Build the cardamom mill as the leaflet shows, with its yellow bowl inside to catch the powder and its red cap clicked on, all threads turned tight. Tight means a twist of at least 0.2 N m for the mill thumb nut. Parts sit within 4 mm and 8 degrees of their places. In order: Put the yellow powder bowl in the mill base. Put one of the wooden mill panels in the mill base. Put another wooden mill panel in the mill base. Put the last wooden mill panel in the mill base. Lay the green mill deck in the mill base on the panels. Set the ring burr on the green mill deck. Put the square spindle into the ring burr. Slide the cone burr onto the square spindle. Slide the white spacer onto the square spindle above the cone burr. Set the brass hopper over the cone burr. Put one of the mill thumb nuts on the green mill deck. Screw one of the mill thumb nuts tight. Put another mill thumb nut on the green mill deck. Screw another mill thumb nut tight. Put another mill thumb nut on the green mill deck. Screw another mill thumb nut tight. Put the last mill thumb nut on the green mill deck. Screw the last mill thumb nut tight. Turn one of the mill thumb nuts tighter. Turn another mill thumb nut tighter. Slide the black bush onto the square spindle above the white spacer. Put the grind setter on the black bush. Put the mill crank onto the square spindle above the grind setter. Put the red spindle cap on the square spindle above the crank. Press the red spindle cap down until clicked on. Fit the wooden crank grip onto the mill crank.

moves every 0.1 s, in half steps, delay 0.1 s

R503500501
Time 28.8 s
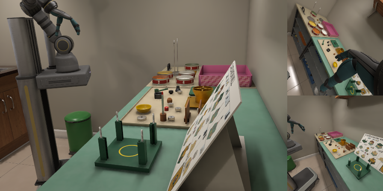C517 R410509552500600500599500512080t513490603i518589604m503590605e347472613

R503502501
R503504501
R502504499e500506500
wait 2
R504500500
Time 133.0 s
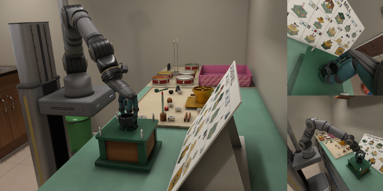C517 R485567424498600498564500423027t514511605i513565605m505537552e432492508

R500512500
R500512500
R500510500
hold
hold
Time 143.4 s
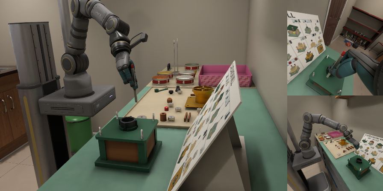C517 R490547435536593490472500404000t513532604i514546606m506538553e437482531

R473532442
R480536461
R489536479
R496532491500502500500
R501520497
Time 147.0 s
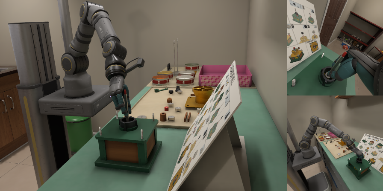C517 R485563424530594482472490404010t513523604i514555605m506537556e447490523

hold
Ri499500500m500499503
hold
hold
hold
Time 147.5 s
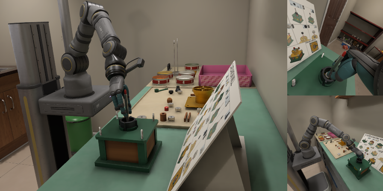C517 R485563424530594482472490404012t513522604i513557606m506536562e447490523

hold
R500486500
R500472500
R500452500
R500436500
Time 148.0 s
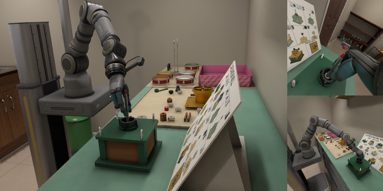C517 R485561424530594482472490404012t513522604i513557606m506536562e446489524

R500416500
R501404502t500497500i500503500
R505408515500498500500t500495500i500504500
R512422532500494500500
R520442553500490500500
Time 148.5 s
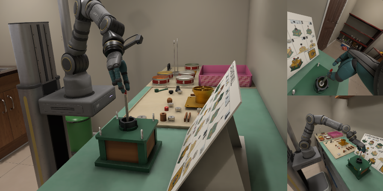C517 R484543425530594482473490404015t513520604i513559606m506536562e440485527

R524462571502488499500
R531488594502486499500
R537506609502484499500
R539520619502482499500
R540526621504480498500
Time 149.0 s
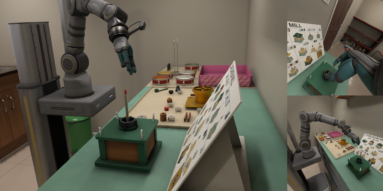C517 R491535443532594485482491402018t513517604i513561606m506536562e431479536

R541530623504480500500
R540530621503480501500
R540532621503480501500
R540532621504480498500
R540534621504480498500
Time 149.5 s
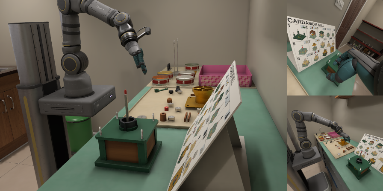C517 R500542471534594492497492400018t513517604i513561606m506536562e420477542

R540534621504480498500
R539534619503480501500
R539534619503480501500
R539536619503480501500
R539536619504482500500
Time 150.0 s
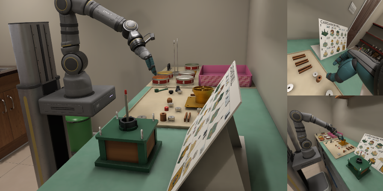C517 R509550499536593499513494401018t513517604i513561606m506536562e417477545

R541536618504482500500
R541536618504480500500
R541536618504480498500
R539536619502480499500
R539538619502480499500
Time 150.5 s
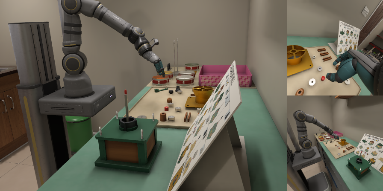C517 R517557525535593506526496404018t513517604i513561606m506536562e424477547

R539540617503480501500
R540540616504480500500
R540540616504480500500
R540540616504480500500
R539542617503480501500
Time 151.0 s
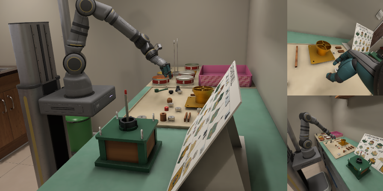C517 R527567555534593513542497410018t513517604i513561606m506536562e437480552

R538544615502480499500
R538546611502480499500
R533542597504482498500
R528538582504486500500e547536526
R522530561503490501500
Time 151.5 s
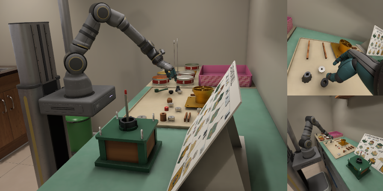C517 R536578582531593519556499417018t513517604i513561606m506536562e451488561

R515524544502492499500
R507514523
hold
hold
R501498497
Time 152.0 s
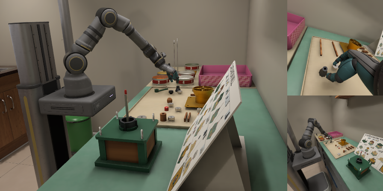C517 R539583592530593522560499420018t513517604i513561606m506536562e456493564

hold
R502500499
R508506503500504500500
R516512505501510502500
R522526509501516502500
R523534511500516500500
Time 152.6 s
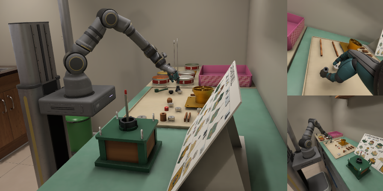C517 R540584592530593522558500419018t513517604i513561606m506536562e458495565

R517536507500512500500
R508528503
R502516499
R499506498
hold
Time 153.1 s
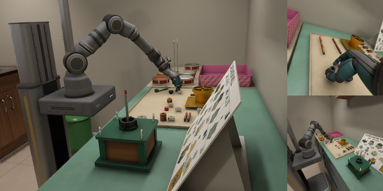C517 R544590594531593519552500414018t513517604i513561606m506536562e462501568

Rt500503500i500496500
Rt500505500i500494500
Ri500494500
Rt500504500i500494500
Rt500503500i501494500
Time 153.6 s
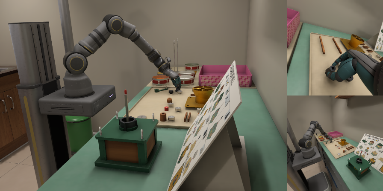C517 R544591594532593519552500414012t513521604i513556606m506536562e463501569

Rt500503501i501494500
Rt500503500i500499499
Rt500502500
Rt500503499i501494498
Rt500507498i501489497m500500498
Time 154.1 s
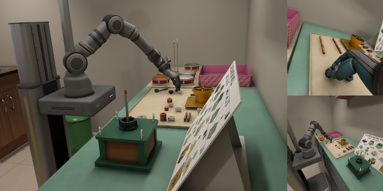C517 R544591594532593519552500414007t513524605i513553605m506536562e463501569

Rt500510497i502486496m500500497
hold
Ri502489497m500500497
Rm500500497
hold
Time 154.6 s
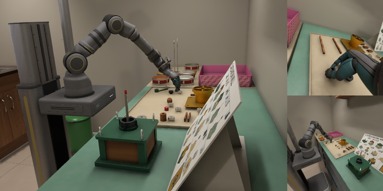C517 R544591594532593519552500414006t513525604i513550605m506536558e463501569

hold
R500486496m500500497
R501472493
R501458479
R499448462
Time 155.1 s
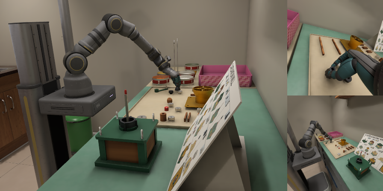C517 R544588593532593519552500414006t512524604i514550606m506537554e462500568

R497440441502498499500t502511497m500501499
R495436422
R495440402500496500500
R495448386
R492454377500496500500
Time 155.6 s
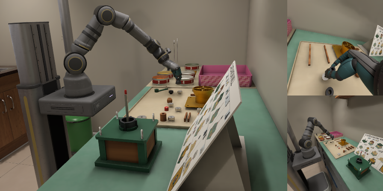C517 R543575577532593520553500415006t513525604i514550606m506538553e455491560

R490456373
R489458371500496500500
R489460371
R486460373498496501500
R484460374
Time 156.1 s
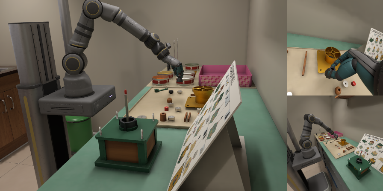C517 R541565548531593521556500417006t513525604i514550606m506538553e444483549

R482462375500496500500
R479462374
R475462374500496500500
R473464375
R469464375500496500500
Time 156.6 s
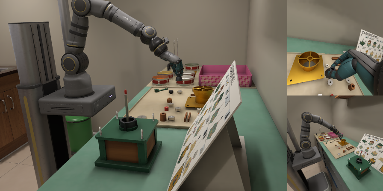C517 R536557522531593522557500418006t513525604i514550606m506538553e436480542

R467466376500496500500
R461464377500496500500
R459466377498496501500
R455466379498496501500
R453468380500496500500t503511497i501490497m500500499
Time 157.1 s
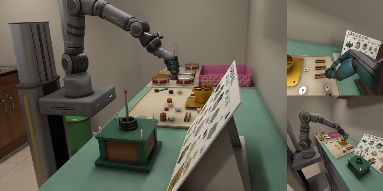C517 R528549494530593523560500420006t513525604i514550606m506538553e431479536

R450468382500496500500
R446470384500496500500
R442472384500496500500e488514450
R440472385500496500500
R438474386500496500500
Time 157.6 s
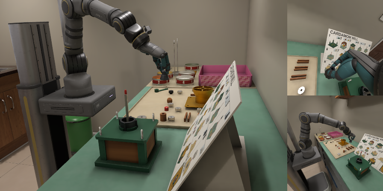C517 R515542464529593524562501422006t514525604i513550606m506538553e429481527

R437474388
R435478387500496500500
R433480388
R432486391499496498500
R434494395t500510497i502489496
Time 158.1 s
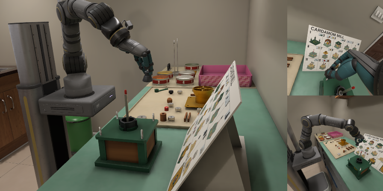C517 R501537441528593525564501424006t514525604i513550606m506538553e427487513

R440500407498498501500
R449504420498498501500
R461506441
R472506458500498500500
R487504478
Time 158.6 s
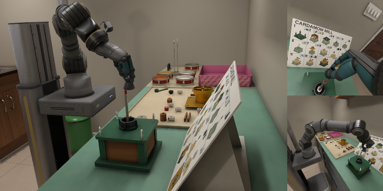C517 R487537419528593525566500425006t514524604i513549606m506538553e426499499

hold
hold
hold
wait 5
R502498504
R500498509499502498500
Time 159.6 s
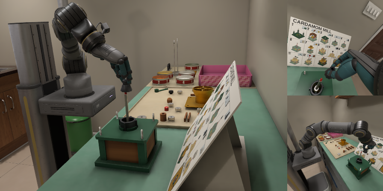C517 R486537417528593525566500425006t514524604i513549606m506538553e426502496

R499498512497502499500
R498500514497502499500
R497500513497502499500
R497500513497502499500
R498500514497502499500
